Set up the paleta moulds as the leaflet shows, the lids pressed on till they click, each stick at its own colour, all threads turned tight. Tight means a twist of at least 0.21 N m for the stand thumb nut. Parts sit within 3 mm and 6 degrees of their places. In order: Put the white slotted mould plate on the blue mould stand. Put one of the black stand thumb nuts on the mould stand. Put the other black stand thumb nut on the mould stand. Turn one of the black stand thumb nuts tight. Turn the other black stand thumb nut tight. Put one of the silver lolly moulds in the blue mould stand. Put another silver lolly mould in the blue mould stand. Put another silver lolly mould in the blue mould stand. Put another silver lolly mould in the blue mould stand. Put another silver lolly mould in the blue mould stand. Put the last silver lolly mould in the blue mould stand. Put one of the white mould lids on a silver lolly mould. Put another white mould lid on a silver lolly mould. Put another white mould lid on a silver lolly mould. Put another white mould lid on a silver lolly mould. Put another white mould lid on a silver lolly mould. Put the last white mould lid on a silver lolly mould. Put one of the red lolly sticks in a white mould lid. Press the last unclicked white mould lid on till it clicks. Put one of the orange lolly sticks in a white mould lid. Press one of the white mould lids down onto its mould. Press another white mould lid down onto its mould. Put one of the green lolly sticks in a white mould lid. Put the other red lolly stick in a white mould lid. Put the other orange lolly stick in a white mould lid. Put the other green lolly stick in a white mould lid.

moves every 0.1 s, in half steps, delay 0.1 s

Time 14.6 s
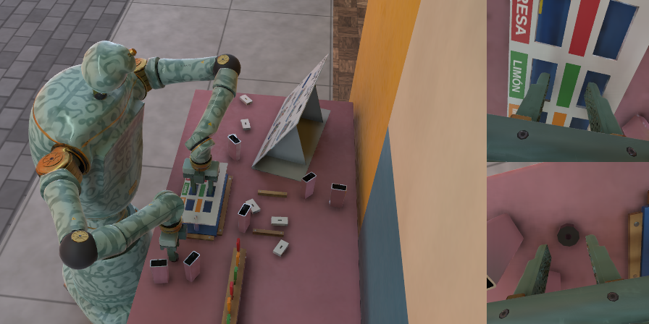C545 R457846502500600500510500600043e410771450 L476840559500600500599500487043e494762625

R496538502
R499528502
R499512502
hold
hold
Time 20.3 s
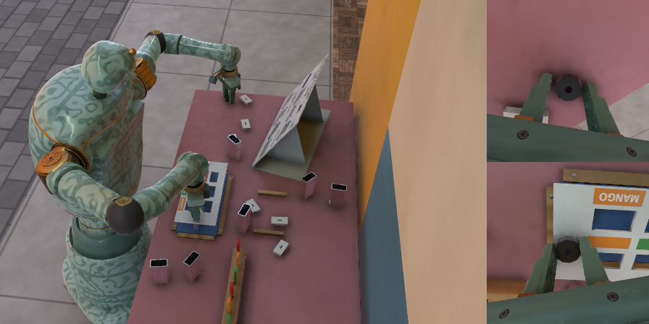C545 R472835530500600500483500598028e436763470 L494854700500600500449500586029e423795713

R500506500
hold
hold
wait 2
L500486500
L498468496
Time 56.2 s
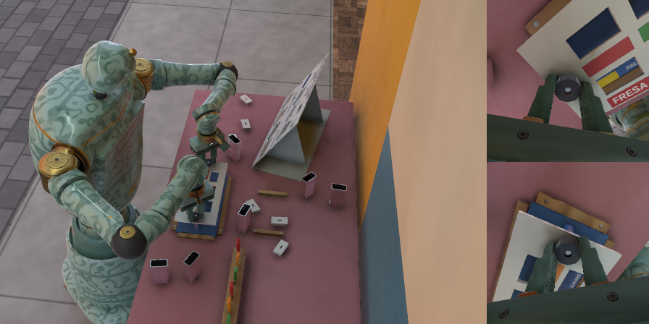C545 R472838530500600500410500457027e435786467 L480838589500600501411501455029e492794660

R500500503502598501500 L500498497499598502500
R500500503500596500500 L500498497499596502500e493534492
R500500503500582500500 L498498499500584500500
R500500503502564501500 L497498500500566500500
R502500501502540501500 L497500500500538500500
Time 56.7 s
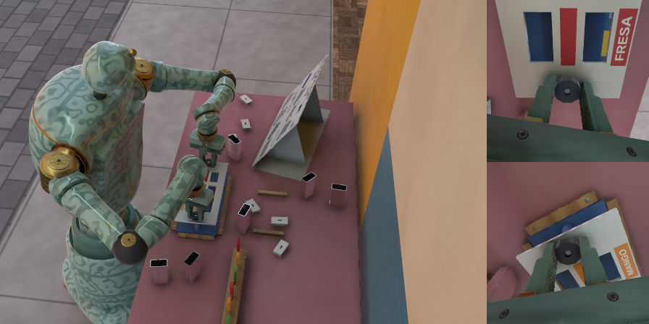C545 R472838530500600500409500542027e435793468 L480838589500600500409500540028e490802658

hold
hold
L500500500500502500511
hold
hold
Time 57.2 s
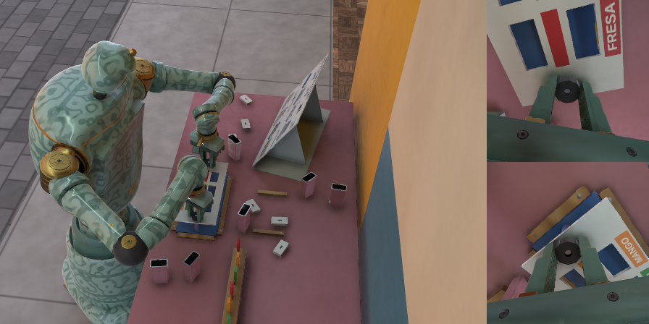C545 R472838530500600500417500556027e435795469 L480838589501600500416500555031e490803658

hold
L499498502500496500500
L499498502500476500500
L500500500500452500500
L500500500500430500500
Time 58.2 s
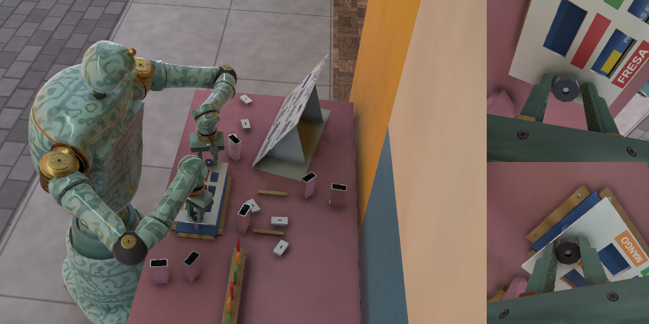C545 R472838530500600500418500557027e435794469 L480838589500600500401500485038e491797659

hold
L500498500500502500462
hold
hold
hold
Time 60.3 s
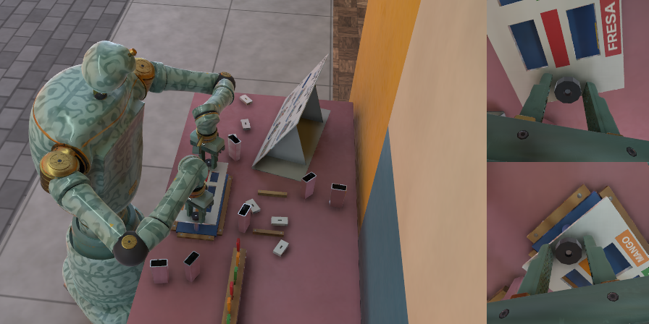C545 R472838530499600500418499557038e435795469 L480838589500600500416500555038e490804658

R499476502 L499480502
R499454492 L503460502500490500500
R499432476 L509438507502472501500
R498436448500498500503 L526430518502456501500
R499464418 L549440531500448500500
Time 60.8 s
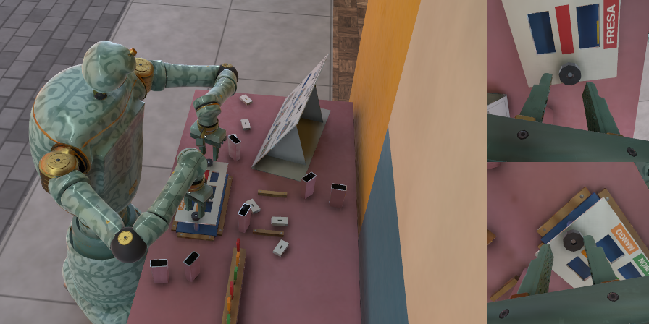C545 R472827526500600500418500557038e435788467 L482827590500600500409500542038e492795658

R501492399500498500500 L569460542500446500500
R502508392 L580476548500446500500
R499512395 L583486550500446500500
R498512399498498499500 L583488550501446498500
R499510418 L583490550501446498500
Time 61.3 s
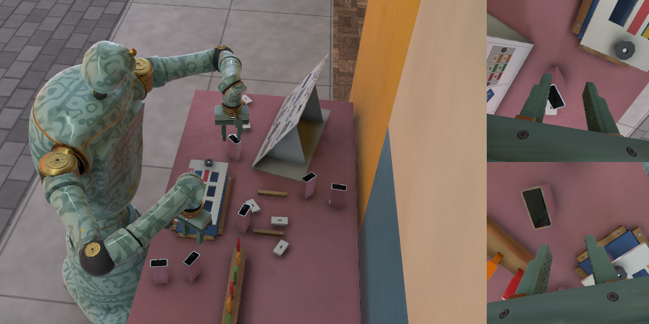C545 R472826498500600501417499556041e418784454 L502818603499600500400499491038e489784670

R499508443 L584488551501446498500
R501504470 L581488549501448498500
R500500487 L577490548500450497500
L561492538500460497500
L541494525501474498500
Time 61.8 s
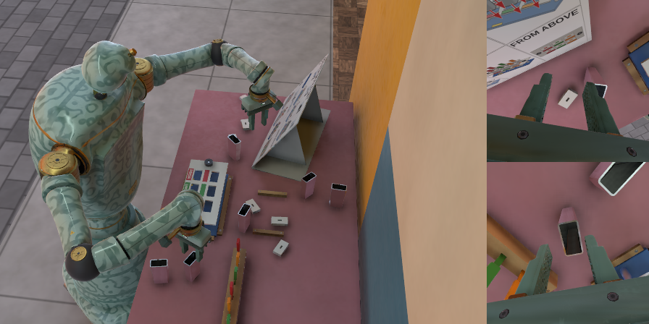C545 R473827487500600500416500555041e411783450 L524816617499600499417499445038e486780676

L521498512501486498500
L508498503
hold
hold
hold
hold
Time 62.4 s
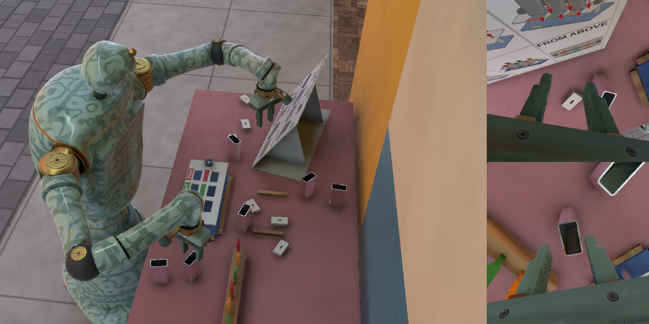C545 R472827487500600500416500555041e411783450 L528815619500600500422500437038e487780675

hold
L498500499
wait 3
R498508503500502500500
R495520503500504500500
R495532503500504500500
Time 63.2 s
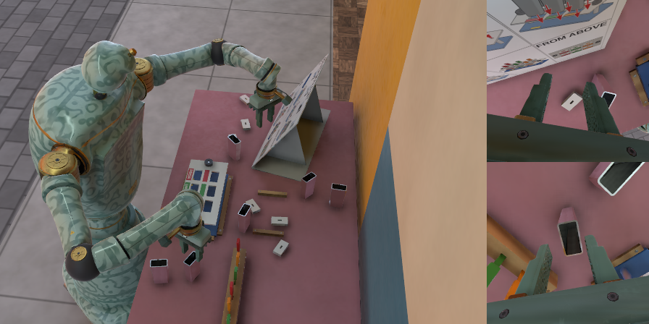C545 R472828487500600500417500555041e411784450 L528815619500600500422500437038e487780675

R496538502
R497534500
R499524502
R499512502
hold
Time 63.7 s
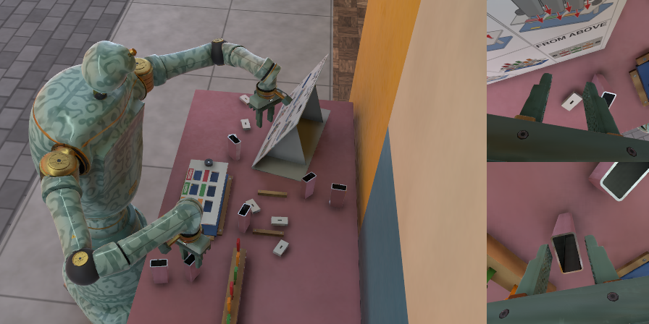C545 R472837487500600500418500557041e410789450 L528815619500600500422500437038e487780675

hold
R498498499500500500460
hold
hold
hold
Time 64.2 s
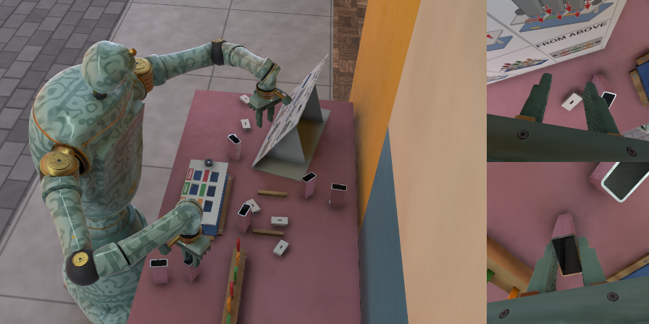C545 R472838487500600500418500557025e410789450 L528815619500600500422500437038e487780675

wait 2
R499484502
R499466504500496500500
R502442517500490500500
R507426533500484500500
R510430559500480500500
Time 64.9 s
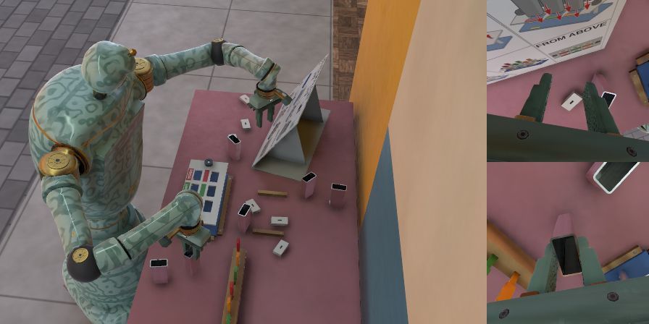C545 R472828490500600500415500553025e411785450 L528815619500600500422500437038e487780675

R512442581500480500500
R514456592500480500500
R514464598500480500500
R515466601500480500500
R514466598503480500500
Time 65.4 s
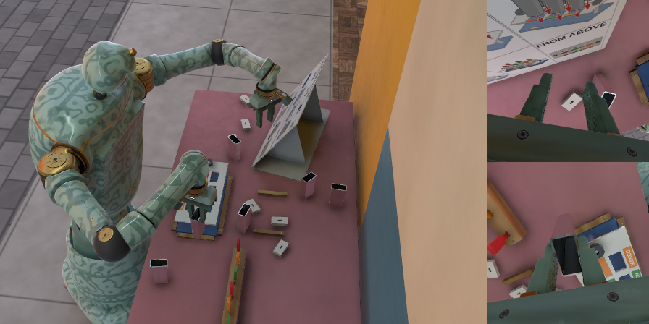C545 R476814514500600499406500535025e427777460 L528815619500600500422500437038e487780675

R516466599503480500500
R515472596501480498500
R513504584500480500500
R509534569500482500500
R506542538501486498500
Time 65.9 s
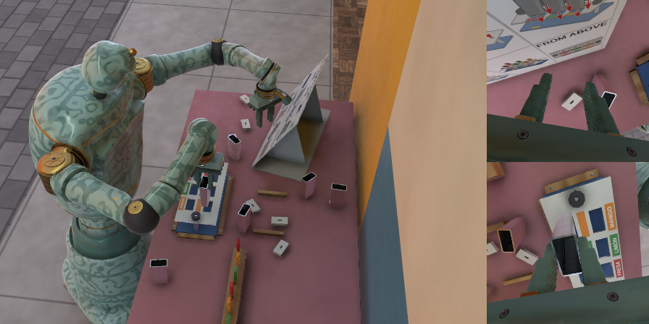C545 R480811539499600499401499516025e444772477 L528815619500600500422500437038e487780675

R500536513501492498500
R499520502
L497498500
hold
hold
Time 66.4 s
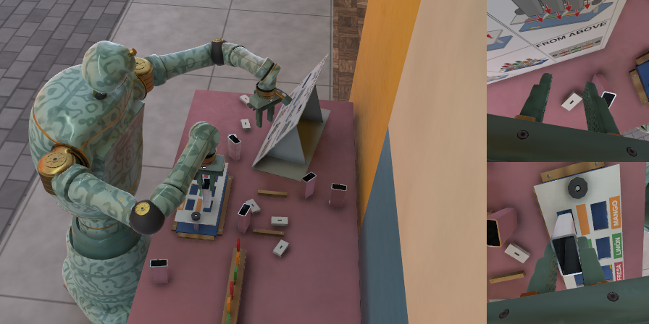C545 R481817543500600500401500511025e446777481 L528815619500600500422500437038e487780675

R500510500
R500522500
R500530500
R500534500
R499546502
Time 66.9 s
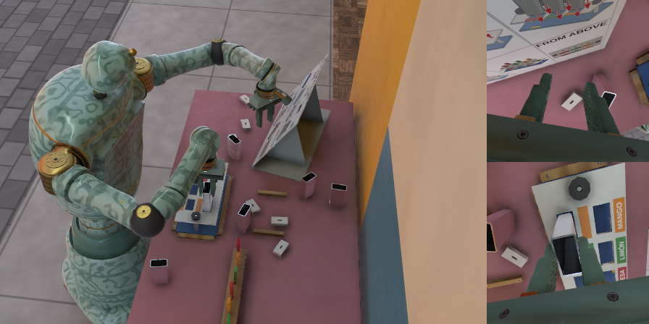C545 R481823542500600500401500511025e446779481 L528815619500600500422500437038e487780675

R499558502
R500554500
R498538499
R497520500
hold
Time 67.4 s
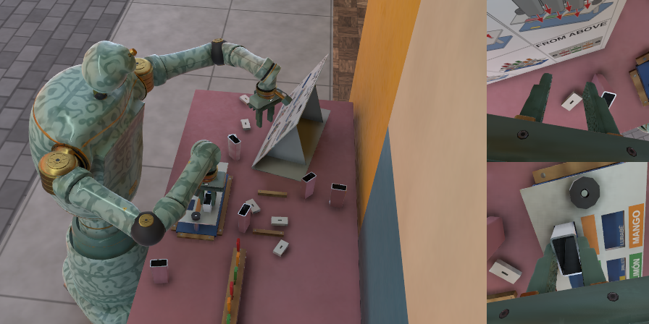C545 R481835543500600500401500511025e445788480 L528815619500600500422500437038e487780675

hold
hold
R497504500502500501511
hold
hold
hold
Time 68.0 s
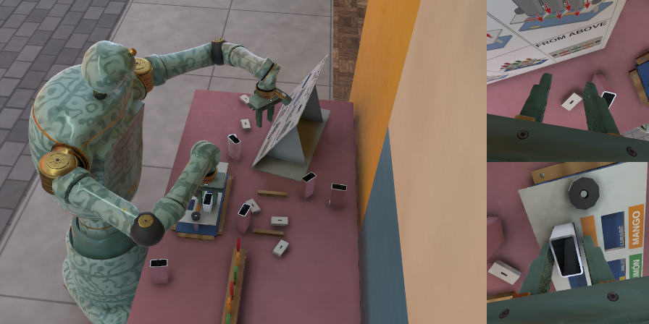C545 R481836543500600500401500511036e445789480 L528815619500600500422500437038e487780675

R500490500
R500476500
R510456497500504500500
R525436491500512500503
R550448486500520500505
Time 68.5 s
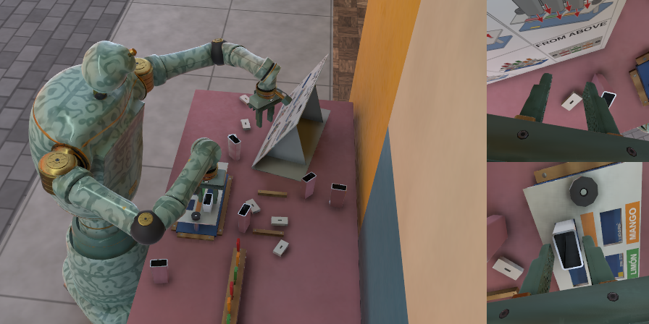C545 R482831542500600500401500513036e446785480 L528815619500600500422500437038e487780675

R579484478500526500500e516490525
R594508472500528500500
R598516470498528499500
R581514475498524499500
R554510484500516497500
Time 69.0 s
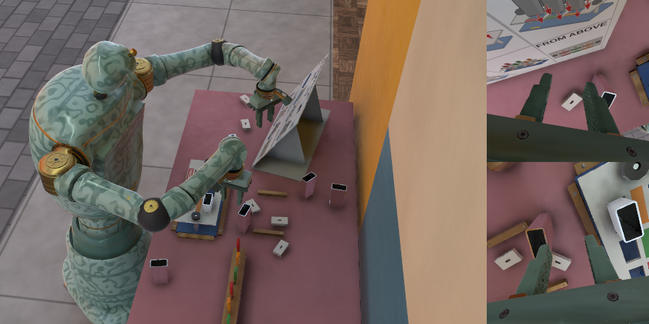C545 R503826536499600500407499536041e450781488 L528815619500600500422500437038e487780675

R529506492500508497500
R511504496
hold
hold
hold
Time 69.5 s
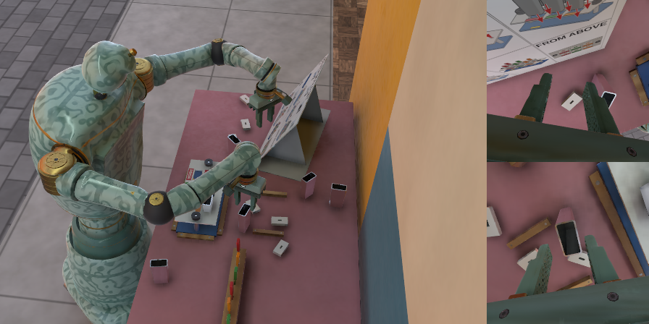C545 R511827534500600500410500543041e452781492 L528815619500600500422500437038e487780675

R497508500
R497520500500498500500
R497530500
R499536502
R499532502
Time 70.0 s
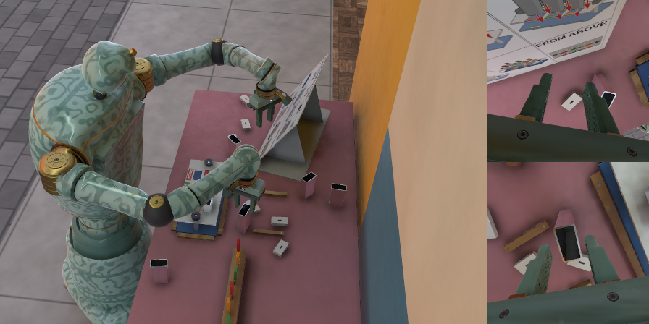C545 R511832534500600500409500542041e452784492 L528815619500600500422500437038e487780675

R497524500
R497512500
hold
hold
R500500500500500500460
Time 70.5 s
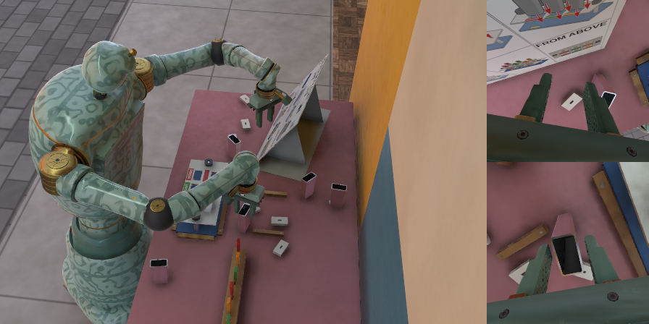C545 R510837534500600500409500542041e451787492 L528815619500600500422500437038e487780675

hold
hold
hold
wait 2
R497484500
R497468500500498500500
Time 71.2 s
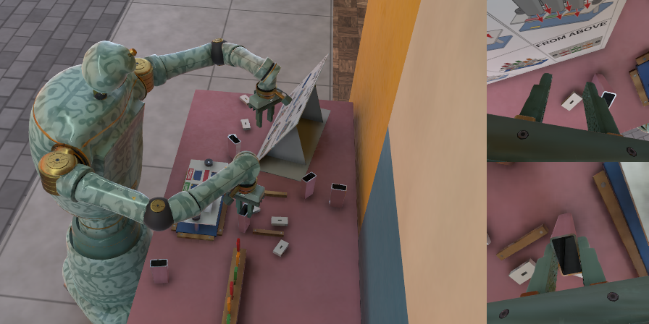C545 R510837534500600500409500542025e451787492 L528815619500600500422500437038e487780675

R494442501500492500500
R488420503500490500500
R471412508500488500500
R454416510500486500500
R435428515500486500500
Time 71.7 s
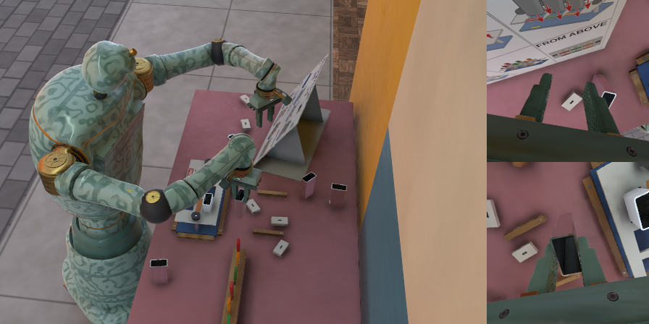C545 R506818535500600500406500534025e451777490 L528815619500600500422500437038e487780675

R418444519500488500500
R409460522500488503500
R403476523500486503500e484504472
R400486523500486503500
R403498523500488503500
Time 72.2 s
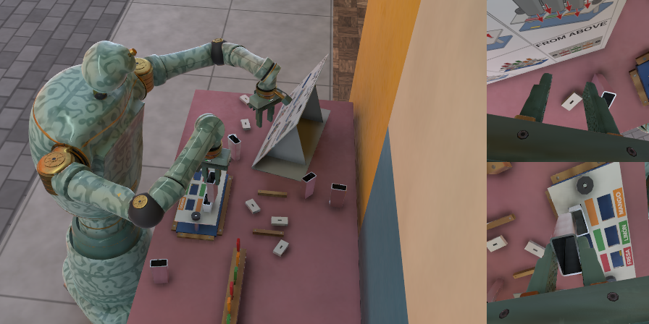C545 R483807540501600500402501522025e446771481 L528815619500600500422500437038e487780675

R418524519499488502500
R442548512499490502500
R468550508502492501500
R488536503502494501500
R496518502
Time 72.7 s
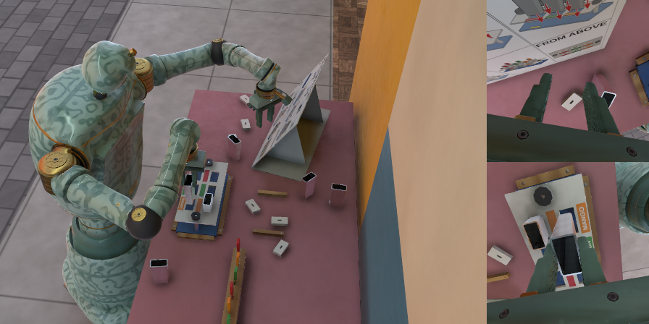C545 R467816544500600500401500512025e444778478 L528815619500600500422500437038e487780675

hold
hold
hold
R499510502 L486506499
R499522502 L470514496500500500503
R499528502 L445526495
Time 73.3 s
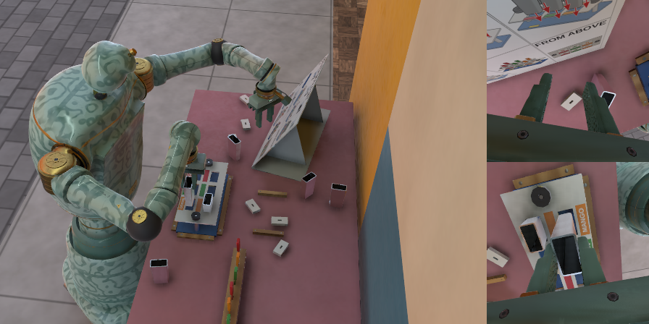C545 R467818544500600500401500511025e444780478 L527816619500600500422500437038e486780676

R499534502500502500500 L424536493
R497548500 L415540491
R497558500 L418538491
R498552499 L437528493502502501500
R500540500 L458518495
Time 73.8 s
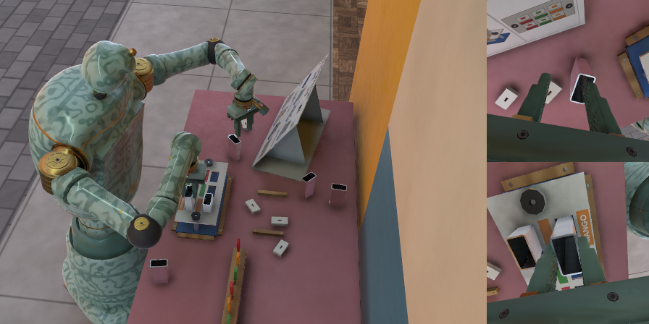C545 R467830545500600500401500512025e443788477 L508825617501600500422501437041e481784683

R500520500 L481508498
L494502501499500502500
hold
hold
R499502502500500500511
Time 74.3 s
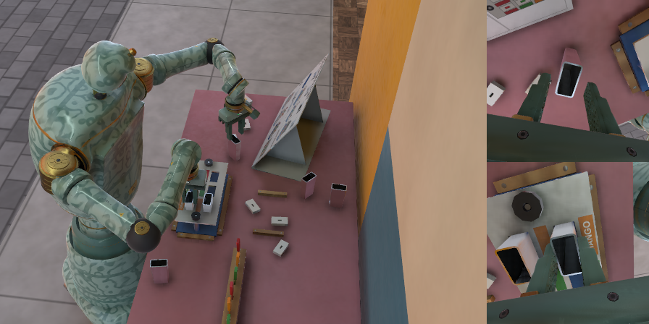C545 R467835545500600500401500512025e442792477 L503828616500600500422500438041e481785684

hold
hold
hold
L497500500
L496508502500502500500
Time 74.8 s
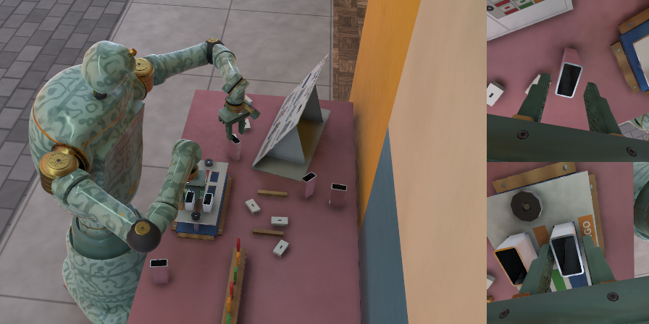C545 R467836545500600500401500512036e443792477 L503828616500600500422500438041e481785684

L493518502500504500500
L496530502500504500500
L496536502500504500500
L497534500
L499524502
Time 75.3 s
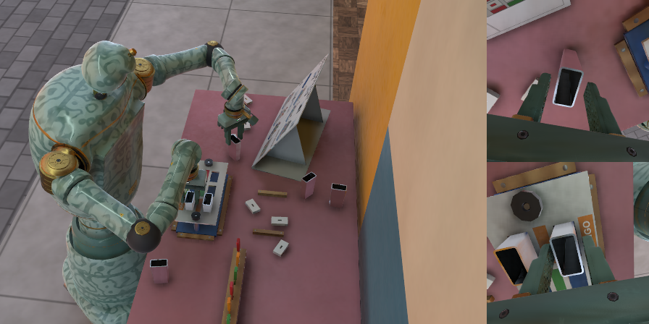C545 R467836545500600500401500512036e443792477 L502835617500600500420500440041e480788685

L500512500
hold
hold
L497498500500500500460
hold
hold
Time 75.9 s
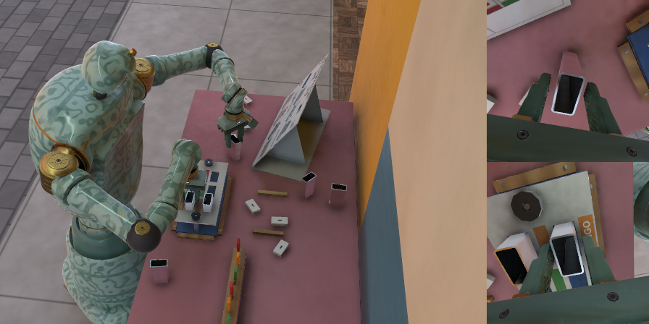C545 R467836545500600500401500512036e443792477 L502838617500600500420500440034e479790685

hold
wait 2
R498486499 L500486500500502500500
R498468499500496500500 L498468499500506500500
R497444495500480500500 L493440492500516500500
R494430485500462500503 L485422483500524500500
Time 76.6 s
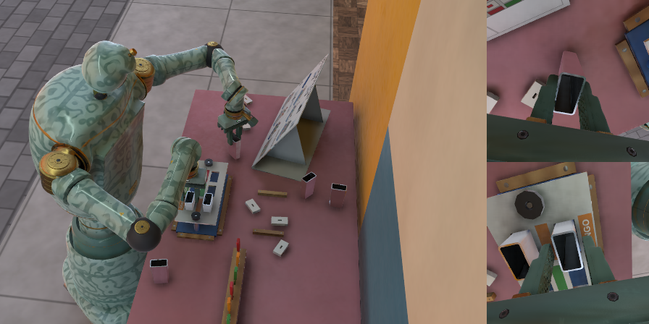C545 R467832544500600500401500511036e443790477 L502834616500600500418500442025e480789685

R487438459500448500500 L472418468500528500500
R479458433500438500500 L460424451500532500500
R476486417500434500500 L448442436502532501500
R474506413500434500500 L440458427502532501500
R473514412500434500500 L438466423500532500500
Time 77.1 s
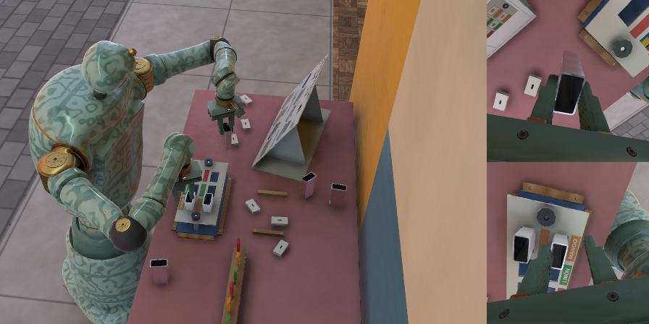C545 R463819531500600500408500461039e434777466 L493815605500600500406500466025e487778675

R473514412500434500503 L438470423500532500500
R474512413500434500500 L437476422500532500500
R474512410498434499500 L438484423499530502500
R474514410498434499500 L447512435499530502500e517516417
R474514413500434500500 L459540449499528502500
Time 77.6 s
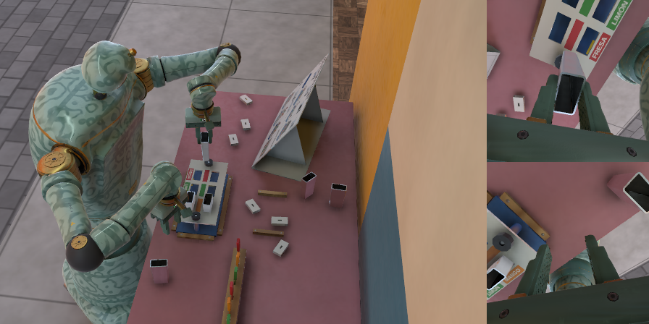C545 R456823506500600501449501414042e410775450 L476807584500600501400501496025e495770651

R475514416500436500500 L477544471499520502500
R477512423498442499500 L492532491499512502500
R482508442497456500500 L497518500
R489504466497472500500 L499506502498502499500
R495502483498486499500
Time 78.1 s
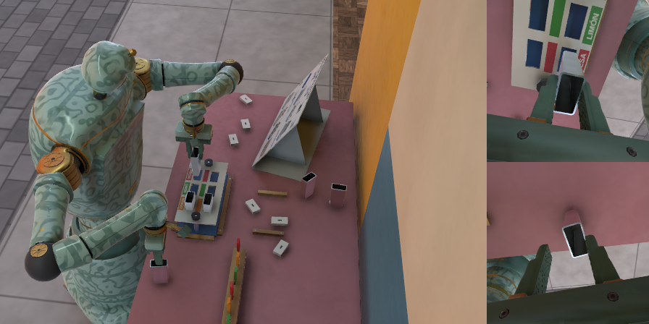C545 R449827485500600501502501400042e389775444 L470816576500600500401500513025e497779641

R499500494500496500500
hold
R499498502
hold
hold
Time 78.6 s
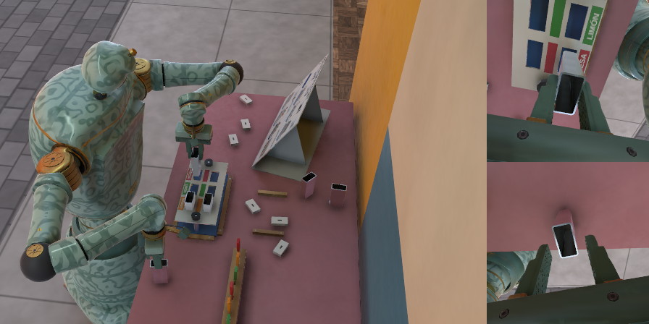C545 R449827482500600500508500400042e387775444 L471816576500600500401500513025e497779641

R498510503 L500508503500498500500
R496520505500502500500 L501518506
R496530505 L499522504
R498538503 L499522502
R497534500 L498530499
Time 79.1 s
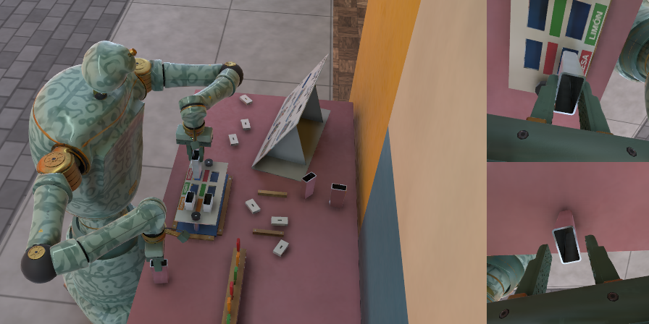C545 R448833483500600500507500400042e387776444 L471821577500600500401500512025e497782642

R499524502 L497538500
R499512502 L499546502
R499502502500500500460 L499548502
R500498500500500500460 L497540500
R500498500500500500466 L498528499
